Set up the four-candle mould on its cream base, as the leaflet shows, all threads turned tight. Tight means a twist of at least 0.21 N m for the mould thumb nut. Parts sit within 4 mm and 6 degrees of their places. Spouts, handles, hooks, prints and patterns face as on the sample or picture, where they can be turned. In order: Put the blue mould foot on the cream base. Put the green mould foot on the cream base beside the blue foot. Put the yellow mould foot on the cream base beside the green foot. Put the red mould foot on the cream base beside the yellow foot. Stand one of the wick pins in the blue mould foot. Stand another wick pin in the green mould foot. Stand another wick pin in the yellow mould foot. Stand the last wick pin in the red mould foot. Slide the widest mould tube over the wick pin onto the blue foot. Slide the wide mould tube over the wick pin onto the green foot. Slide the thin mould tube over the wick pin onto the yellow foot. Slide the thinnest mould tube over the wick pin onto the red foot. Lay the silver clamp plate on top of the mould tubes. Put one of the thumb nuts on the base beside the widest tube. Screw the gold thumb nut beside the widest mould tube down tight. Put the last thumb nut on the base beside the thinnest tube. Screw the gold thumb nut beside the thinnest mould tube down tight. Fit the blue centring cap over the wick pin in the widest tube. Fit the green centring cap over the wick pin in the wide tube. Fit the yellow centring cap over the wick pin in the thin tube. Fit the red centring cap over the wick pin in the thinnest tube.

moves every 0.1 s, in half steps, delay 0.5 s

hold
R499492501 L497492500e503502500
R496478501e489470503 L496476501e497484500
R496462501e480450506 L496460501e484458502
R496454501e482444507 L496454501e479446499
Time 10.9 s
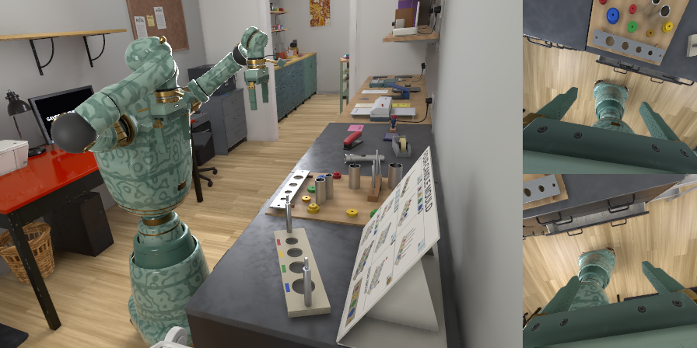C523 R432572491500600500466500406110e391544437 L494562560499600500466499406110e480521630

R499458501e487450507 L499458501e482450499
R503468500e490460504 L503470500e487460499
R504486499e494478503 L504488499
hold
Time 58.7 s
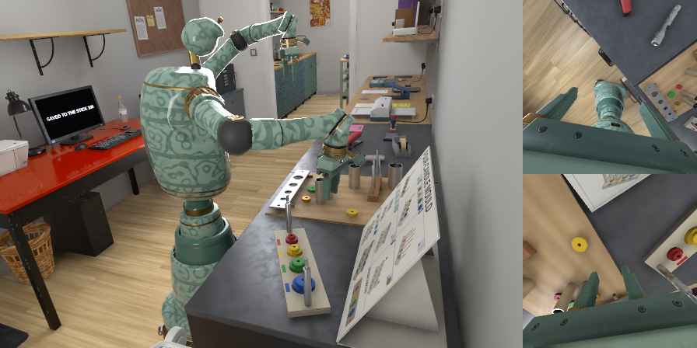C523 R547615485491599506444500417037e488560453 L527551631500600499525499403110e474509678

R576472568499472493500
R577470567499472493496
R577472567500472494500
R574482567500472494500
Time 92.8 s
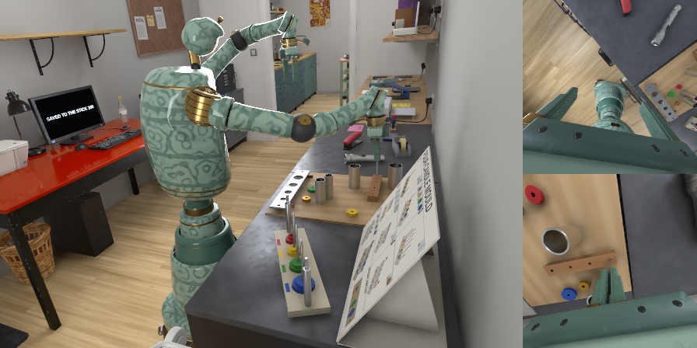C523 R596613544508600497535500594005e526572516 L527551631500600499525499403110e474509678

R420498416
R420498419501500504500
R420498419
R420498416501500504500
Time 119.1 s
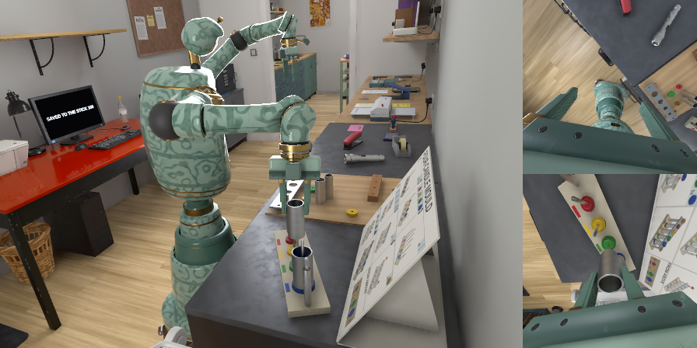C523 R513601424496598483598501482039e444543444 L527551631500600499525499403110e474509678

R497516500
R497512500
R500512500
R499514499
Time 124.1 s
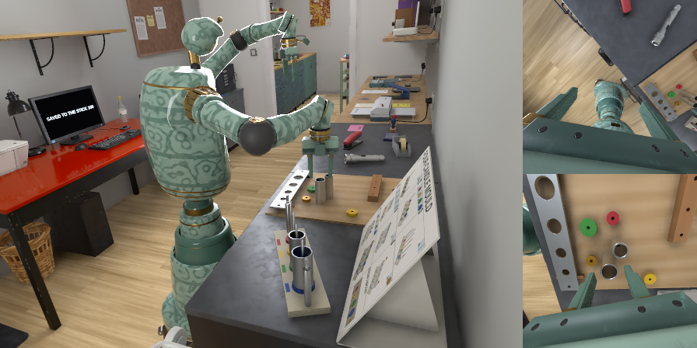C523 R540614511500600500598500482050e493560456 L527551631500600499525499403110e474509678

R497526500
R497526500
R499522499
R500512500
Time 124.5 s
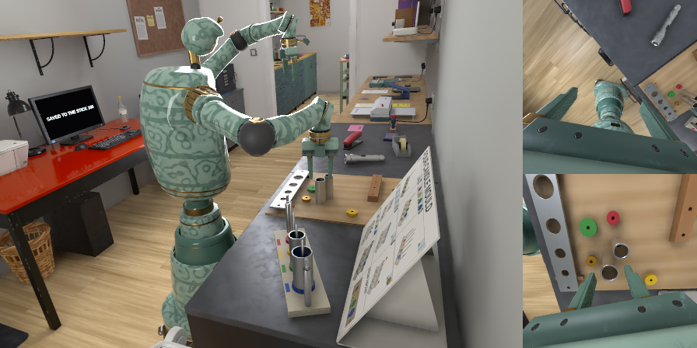C523 R540616511500600500598500482050e493560456 L527551631500600499525499403110e474509678

R500504500
hold
R497498500500500500460
R499498501500500500460
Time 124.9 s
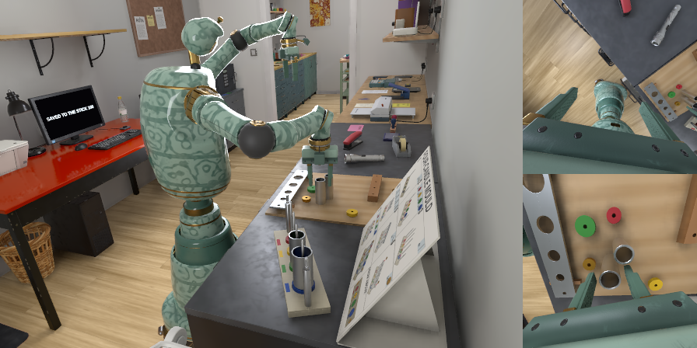C523 R539622511500600500598500482050e492562456 L527551631500600499525499403110e474509678

R500498500500500500464
hold
hold
hold
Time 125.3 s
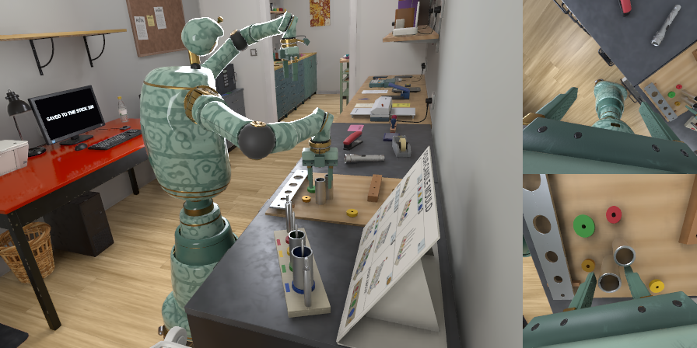C523 R540623511500600500598500482049e492562456 L527551631500600499525499403110e474509678

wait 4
R499480501
R499460499
R497440492
R493430479
R481434454
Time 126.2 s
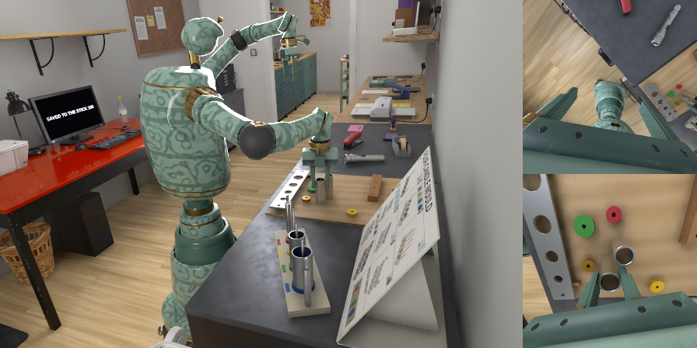C523 R540623511500600500598500482033e492562456 L527551631500600499525499403110e474509678

R470444428
R464454411
R464462406
R464466406
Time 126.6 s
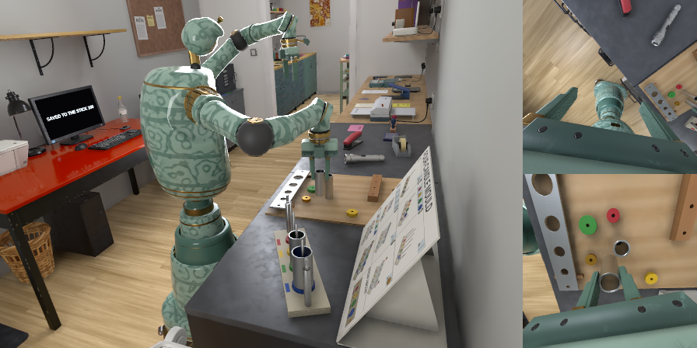C523 R539611508500600500598500482033e490558454 L527551631500600499525499403110e474509678

R462468407
R462466407e422478488
R464466406497500500500e431484494
R464468406e433488496
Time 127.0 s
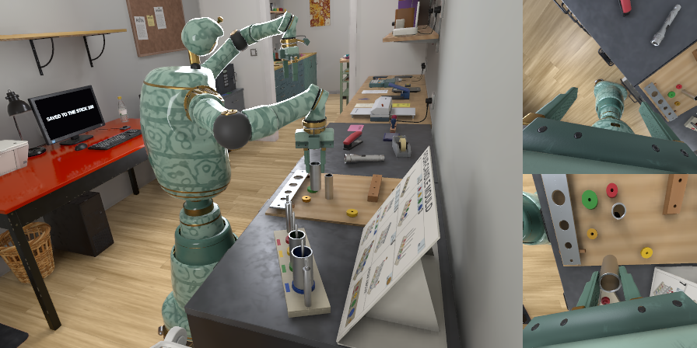C523 R532601491500600501598500482033e474550447 L527551631500600499525499403110e474509678

R461466406
R461466406499500501500
R464468408
R468480418e466498503
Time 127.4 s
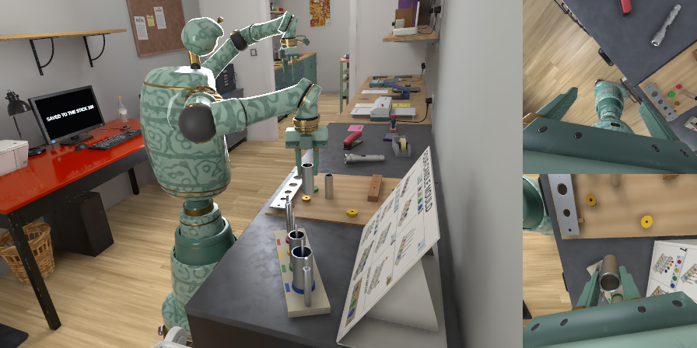C523 R524594470500600500598500483033e456545444 L527551631500600499525499403110e474509678

R472494431e476508502
R484508459
R494514486
R499510499
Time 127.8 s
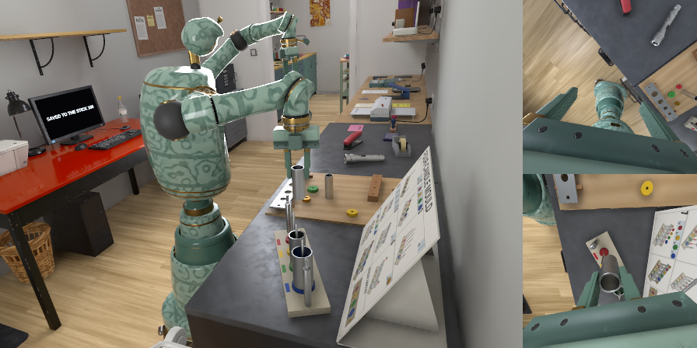C523 R517588452500600500598500483033e446542444 L527551631500600499525499403110e474509678

hold
hold
hold
hold
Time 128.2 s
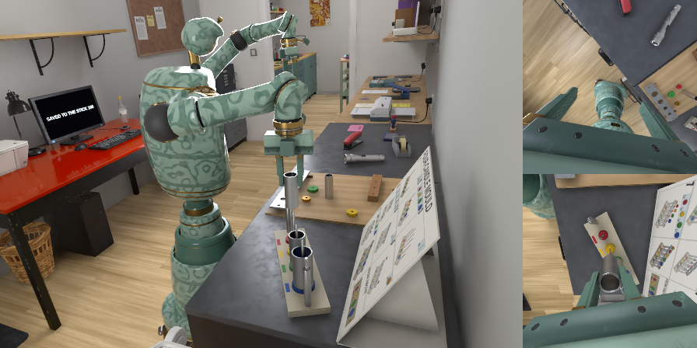C523 R512588440500600499598500483033e440543444 L527551631500600499525499403110e474509678

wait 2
R500506500
R500516500
R500532500
R497548500
R497560500
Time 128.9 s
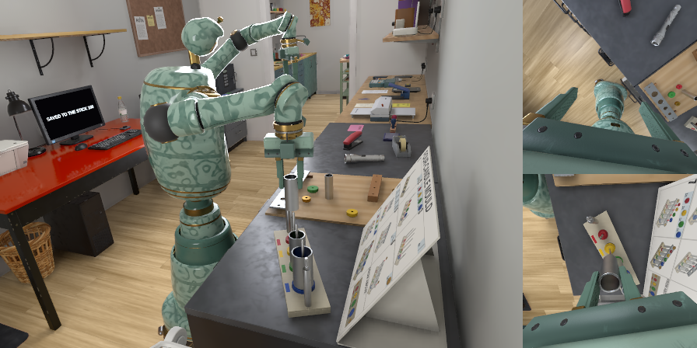C523 R512588440500600499598500483033e440544444 L527551631500600499525499403110e474509678

R499568499e499524499
R500570500e501526499
R499568501e504520499
R497554500500500500500
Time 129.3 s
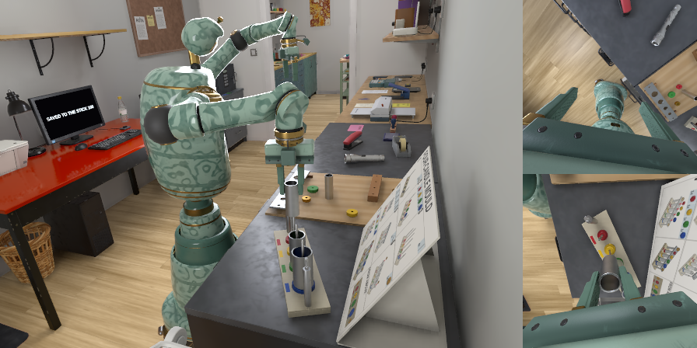C523 R512594440500600499598500483033e440545444 L527551631500600499525499403110e474509678

R497536500
R499522501
R500516500
R500514500
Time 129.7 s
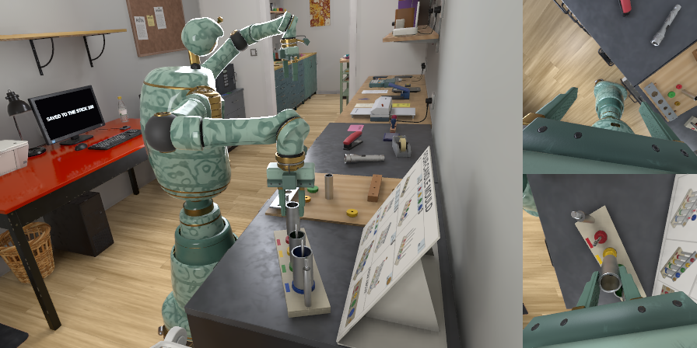C523 R512609440500600499598500482033e440549444 L527551631500600499525499403110e474509678

R499512499
R499518499
R499520499
R499520499
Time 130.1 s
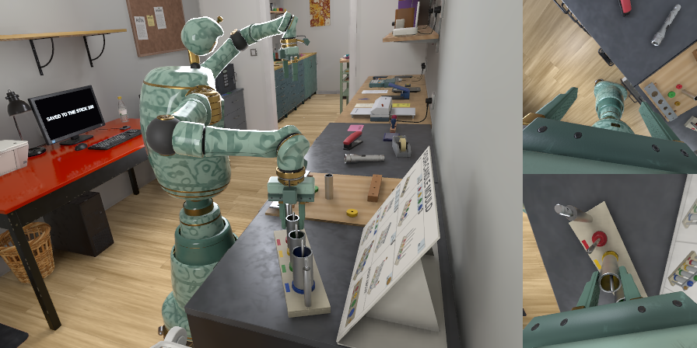C523 R512617440500600499598500482033e441551444 L527551631500600499525499403110e474508678

R499524499
R499524499
hold
hold
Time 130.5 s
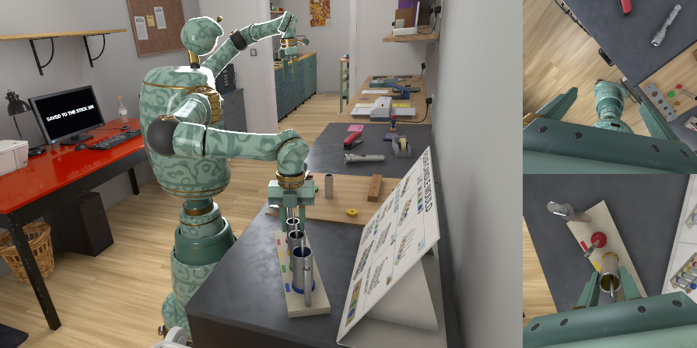C523 R512619440500600499598500482033e441551444 L527551631500600499525499403110e474508678

hold
R499508501
R499502501501500501511
hold
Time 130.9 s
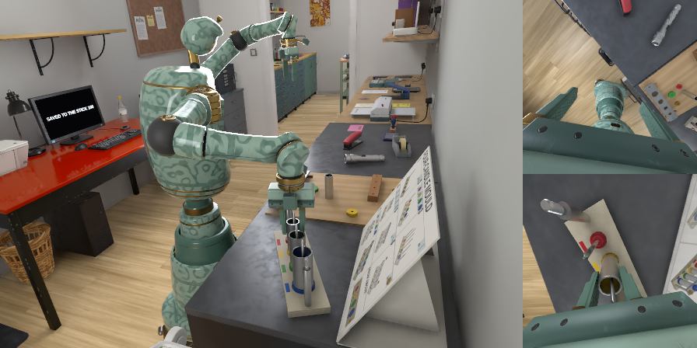C523 R512621440500600499598499482033e441551444 L527551631500600499525499403110e474509678

hold
hold
hold
R500498500
hold
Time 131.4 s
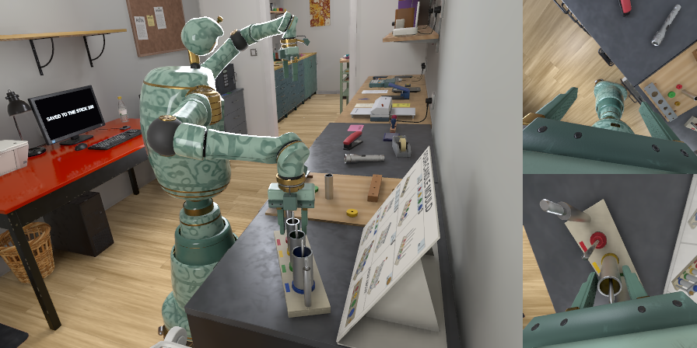C523 R512621440500600499598500482044e441551444 L527551631500600499525499403110e474508678

hold
R500470500e496502501
R501440504e496494501
R509418520499500501500e503484500
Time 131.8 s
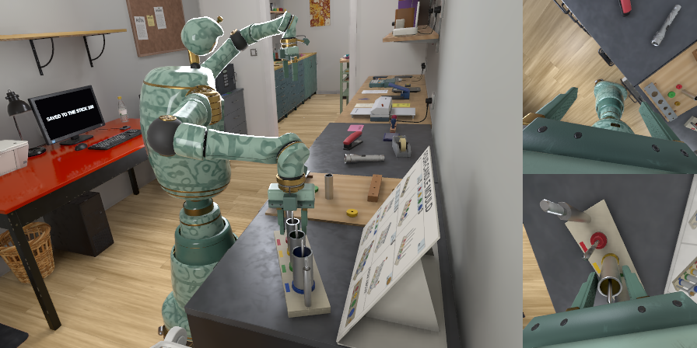C523 R512621440500600499598500482044e441551444 L527551631500600499525499403110e474508678

R519414541497500500500e518478498
R530440566496500501500e537482497
R541472587494500503500e557490497
R546496598494500500500
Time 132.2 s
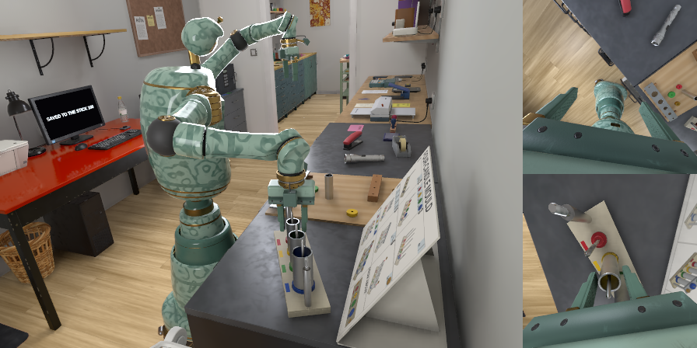C523 R512615440500600499598500482044e440551444 L527551631500600499525499403110e474509678

R546506601494500500500
R546510601496500501500
R545512600496500501500
R545512600494500500500
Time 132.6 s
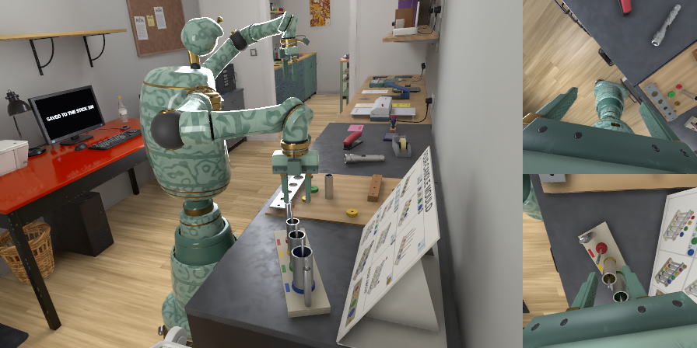C523 R517602451499600497598500482044e444548444 L527551631500600499525499403110e474509678

R545510600494500500500
R545510600494500500500
R545510600494500500500e604522548
R546510598494500500500e600518558
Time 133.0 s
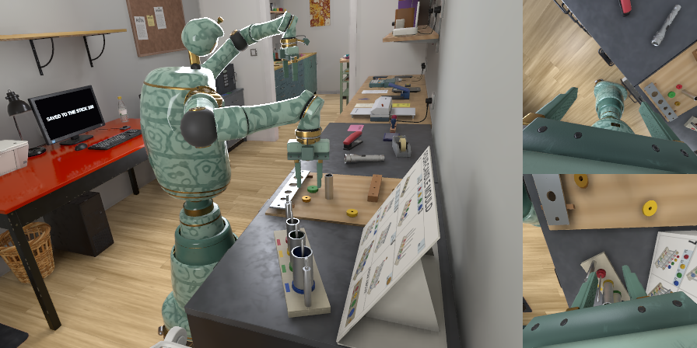C523 R529603476498600492598500482044e466549445 L527551631500600499525499403110e474509678

R546510596494500500500
R538520587496500501500
R530526572497500500500
R516526541
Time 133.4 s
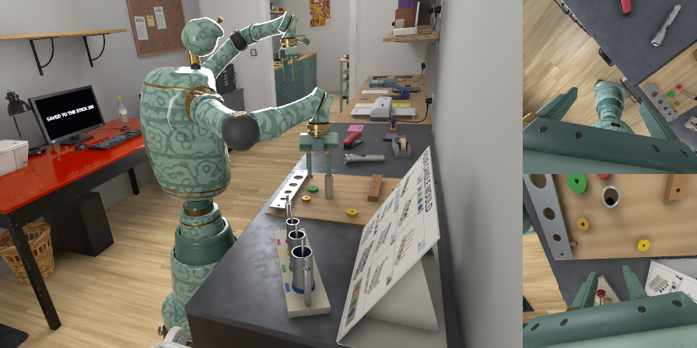C523 R538606498497599487598500482044e489555453 L527551631500600499525499403110e474509678

R504522513
R499512499
R499504499
R500500500500500500500
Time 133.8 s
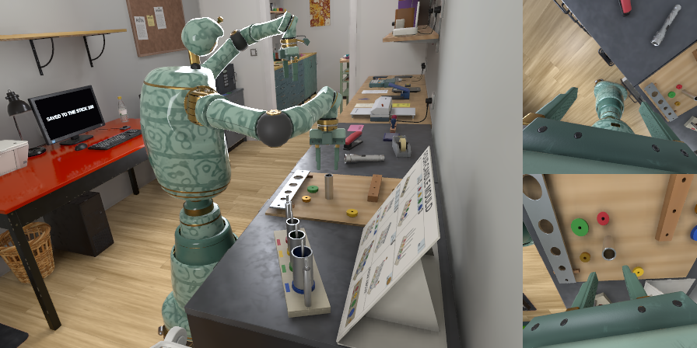C523 R547609515496598483598501482044e504558464 L527551631500600499525499403110e474509678

hold
hold
hold
R497514497
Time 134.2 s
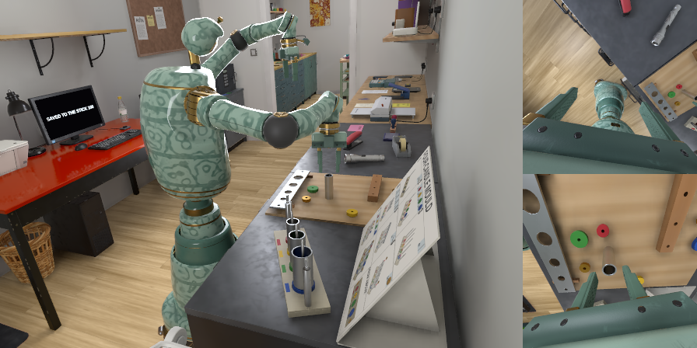C523 R548613518497598483598500482044e508561468 L527551631500600499525499403110e474509678

R497528497
R499530499
R499528499
R499526501
R499524501
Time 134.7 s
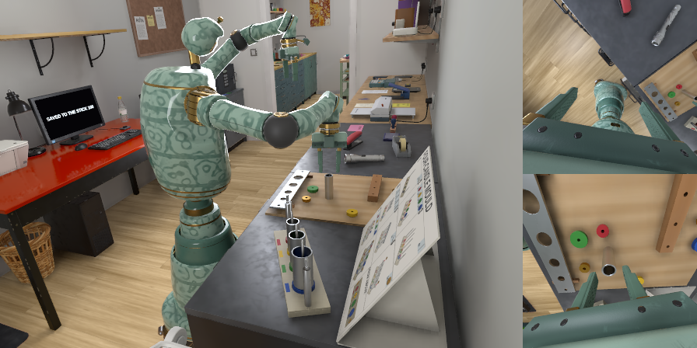C523 R548613518496598483598500482044e508561468 L527551631500600499525499403110e474509678

R500514500
R499504499
hold
R499498501500500500460
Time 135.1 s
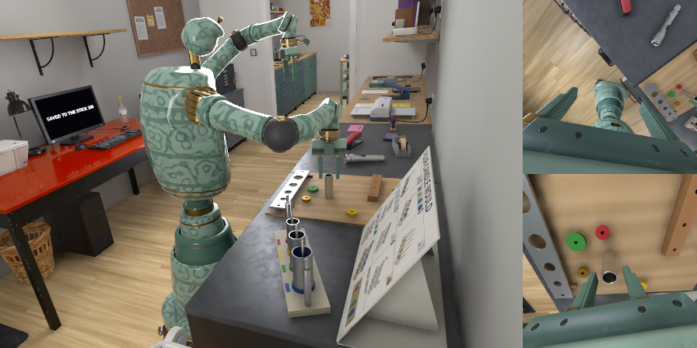C523 R548620518496598483598501482044e507564469 L527551631500600499525499403110e474509678

R499498501500500500460
R500498500500500500464
hold
hold
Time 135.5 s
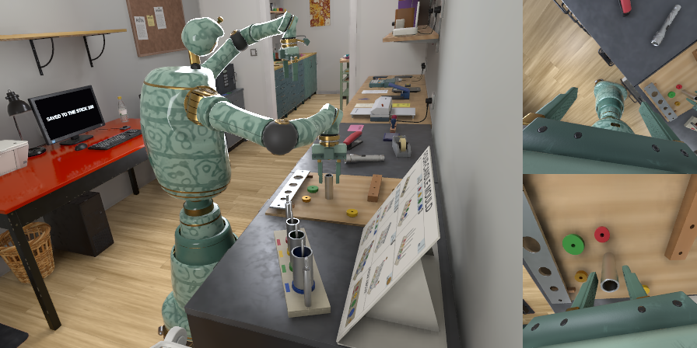C523 R548623518496598483598500482044e507565469 L527551631500600499525499403110e474509678

hold
R499482501
R497462497
R490450485
R480446466
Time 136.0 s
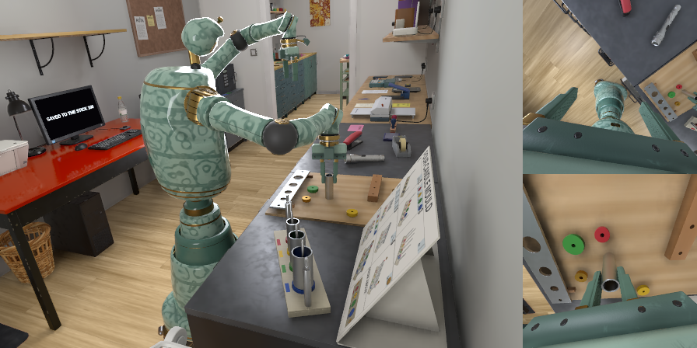C523 R548623518496598483598501482027e507565469 L527551631500600499525499403110e474509678

R468452444
R458458425
R452460417
R450460417
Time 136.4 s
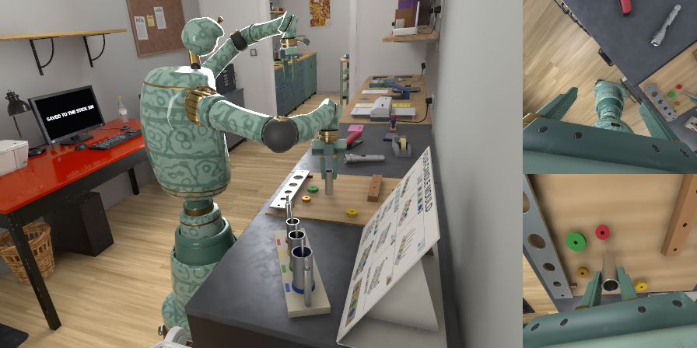C523 R547616517497598483598500482027e506562467 L527551631500600499525499403110e474509678

R451458419
R452460417
R454460416
R452460417
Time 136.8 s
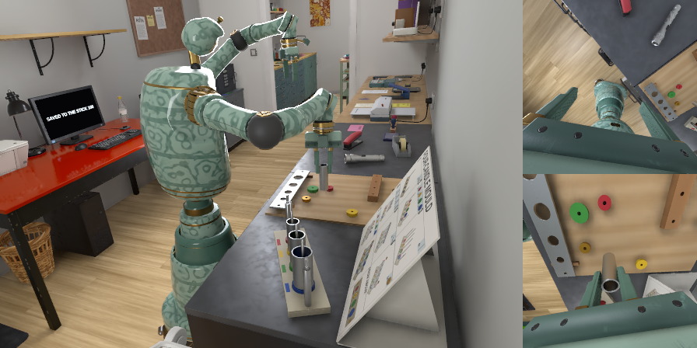C523 R539606502497599483598500482027e494556456 L527551631500600499525499403110e474509678

R452460417
R451460416
R451460416e419492491
R454462418e426498495
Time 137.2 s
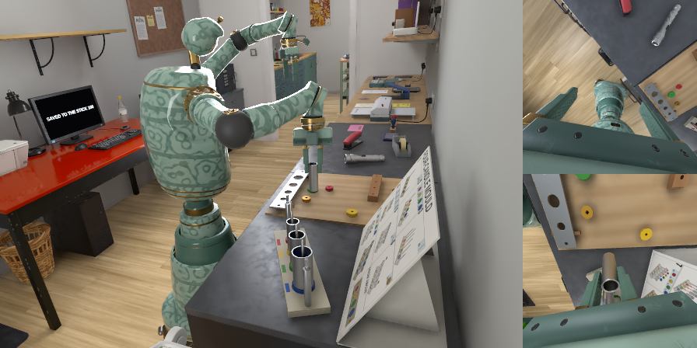C523 R530599486497598483598500482027e480552449 L527551631500600499525499403110e474509678

R458476428
R465490441e448492502
R480504463
R493512487497502500500
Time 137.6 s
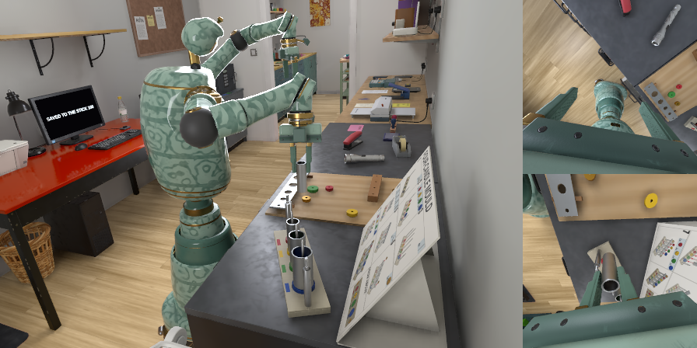C523 R518589466497598483598500482027e456548443 L527551631500600499525499403110e474509678

hold
R500502500
hold
hold
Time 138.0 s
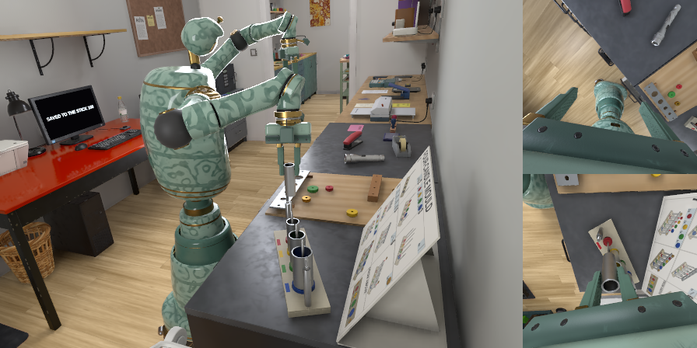C523 R511587453497598483598500482027e445547444 L527551631500600499525499403110e474509678

hold
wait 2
R497506500503500500500
R496518501
R496534501
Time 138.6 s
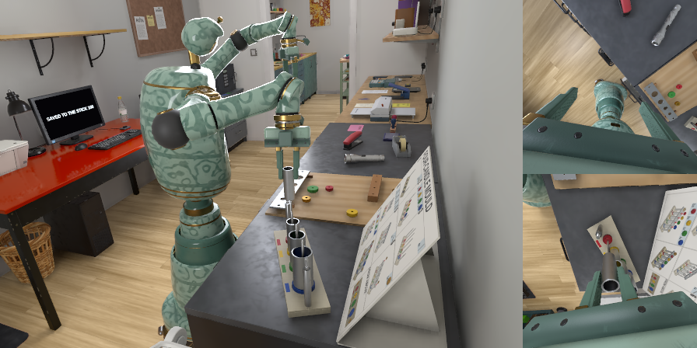C523 R511588453497598482598500481027e445548444 L527551631500600499525499403110e474509678

R497550500
R500562500
R500568500501498499500e492526500
R499570501e496528501
R497566500e499520501
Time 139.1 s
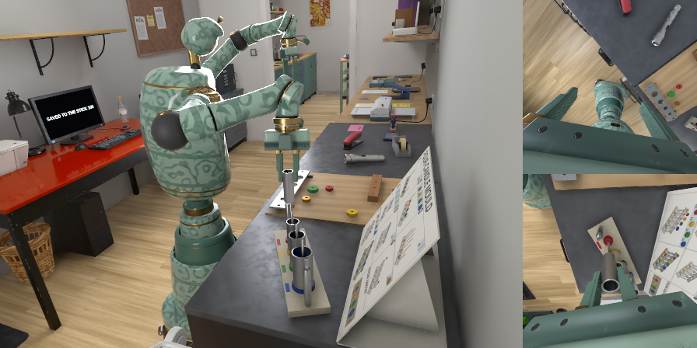C523 R511592453496598483598500481027e443549444 L527551631500600499525499403110e474509678

R497550500e501514501
R497534500
R499522501
R500514500
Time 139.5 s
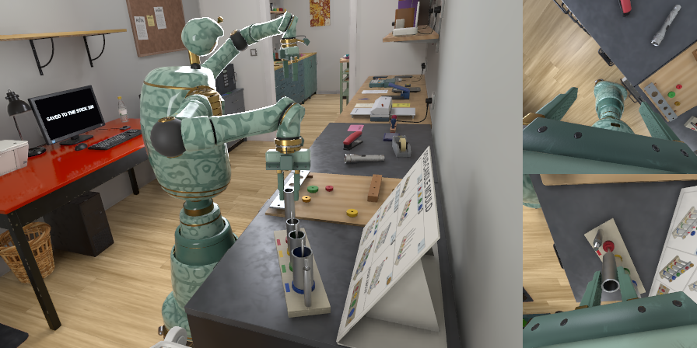C523 R511607453497599484598500482027e443554444 L527551631500600499525499403110e474509678

R499512499
R497512500
R497516500
R499518499
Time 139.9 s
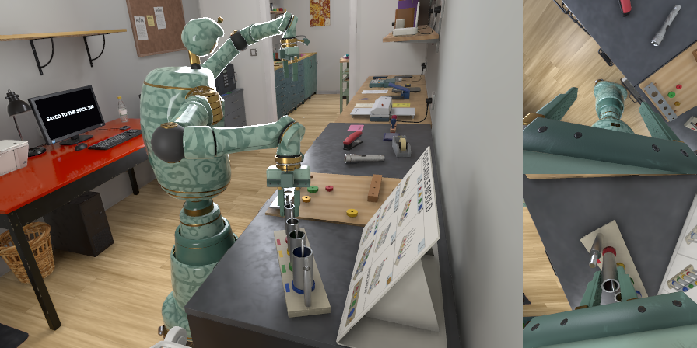C523 R511616453497599484598500482027e442556444 L527551631500600499525499403110e474509678

R497520497
R497522497
hold
hold
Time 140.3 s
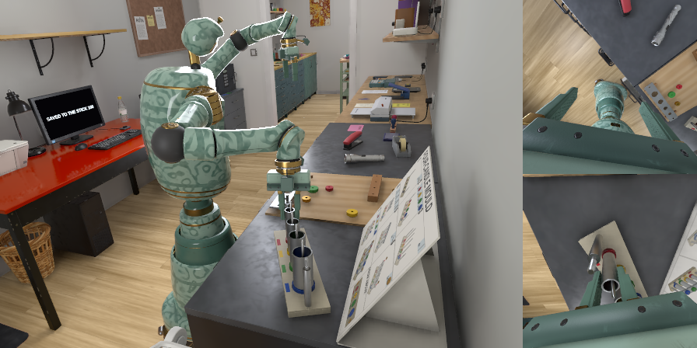C523 R511618453498599483598499482027e442556444 L527551631500600499525499403110e474509678

hold
hold
R499510499
R497504500501500501511
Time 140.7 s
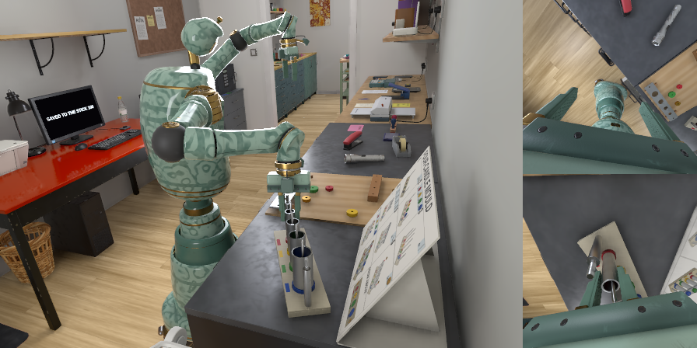C523 R511619453498598483598499482027e443556444 L527551632500600499525499403110e474509678

R499502501
R500500500
hold
hold
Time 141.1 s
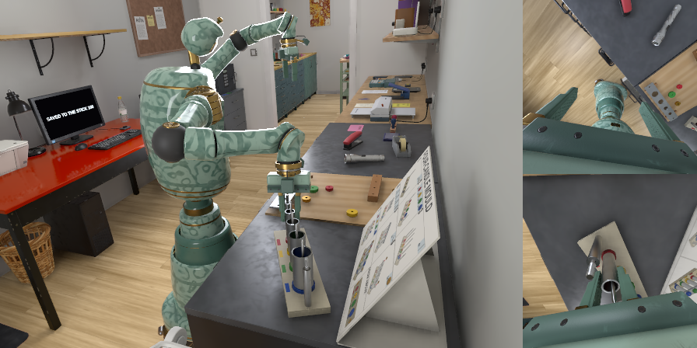C523 R511619453498598483598499482027e443556444 L527551631500600499525499403110e474509678

hold
R500470500
R500440506500500500503e497494500
R500422523499502501500e507486499
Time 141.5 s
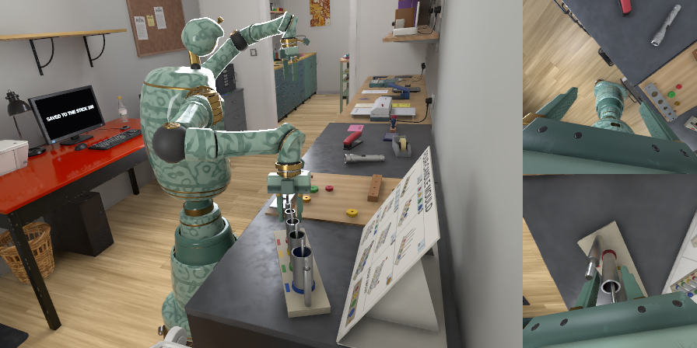C523 R511620453497599483598500482038e443556444 L527551631500600499525499403110e474509678

R503422545496504501506e525476497
R506454573494506503500e549476498
R507490596493506501504e569482501
R507516605493506501500e585494505
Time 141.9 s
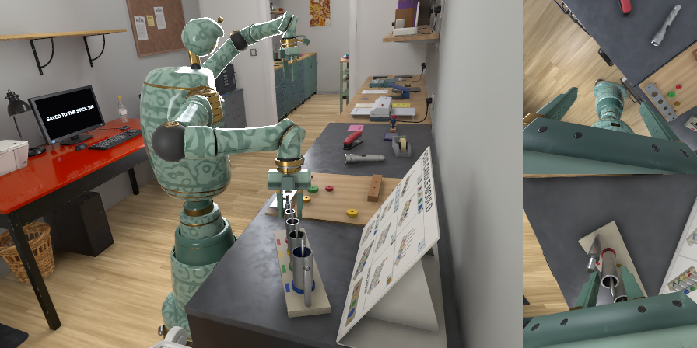C523 R511613454497599483598500482039e443555444 L527551631500600499525499403110e474509678

R508526606493508501505
R505532606494508503500
R505532606494506503505
R507530605493506501500
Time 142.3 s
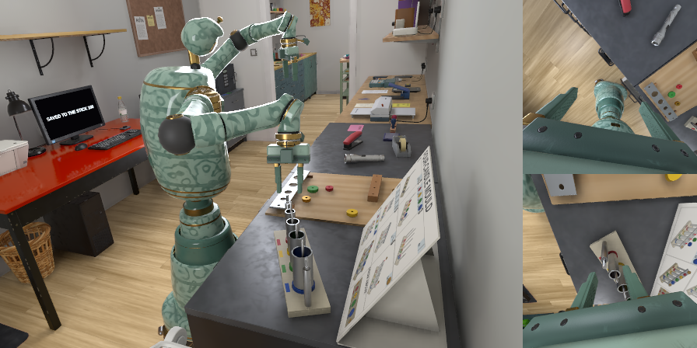C523 R512603468496598479598500479049e452550443 L527551631500600499525499403110e474509678

R507530605493506501505
R505530603494508503500e618526571
R504530605494508503504
R507528605493508501500
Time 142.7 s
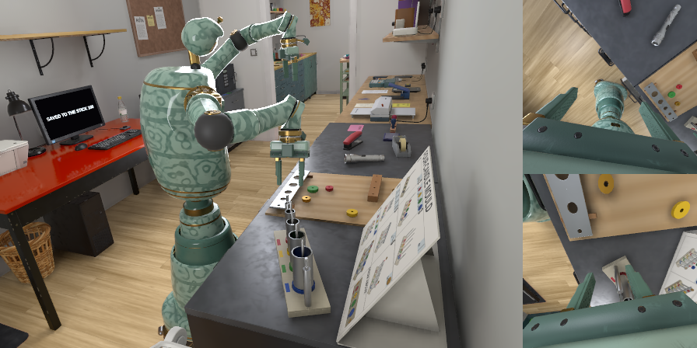C523 R514610491493596474596500473059e475552447 L527551631500600499525499403110e474509678

R507530602494506503503
R504534590496506501500
R504538574497506500500
R502534541
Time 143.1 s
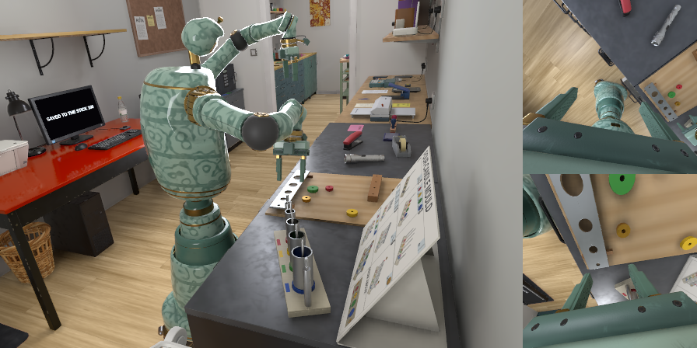C523 R515616514489594469595500468068e501558462 L527551631500600499525499403110e474509678

R502526513
R500514500
hold
R499500499500500500500
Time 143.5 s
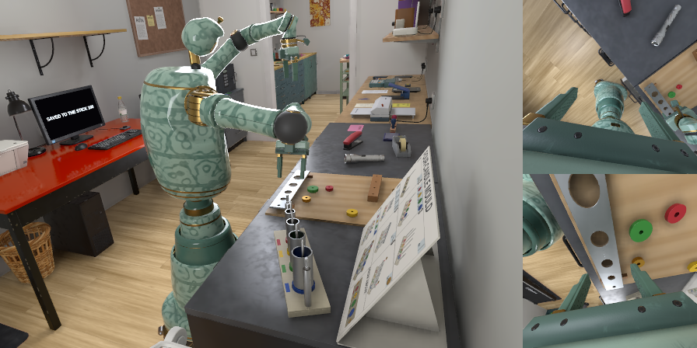C523 R516623532487593465594500465071e515561477 L527551631500600499525499403110e474509678

hold
hold
R500508497
R500520497
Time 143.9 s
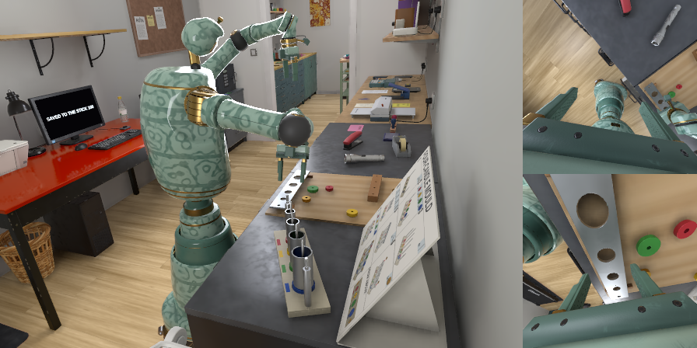C523 R517627535487593465593500464071e518565483 L527551631500600499525499403110e474509678

R500524500
R500520500
R499520499
R499518499
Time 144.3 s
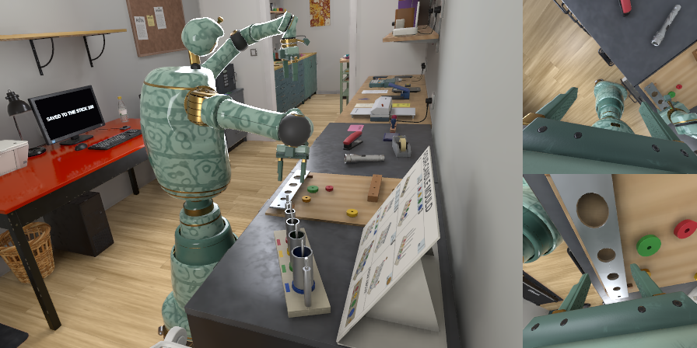C523 R517628535486593465593500464071e518566483 L527551631500600499525499403110e474509678

R500510500
R500502500
hold
R499500501500502500460
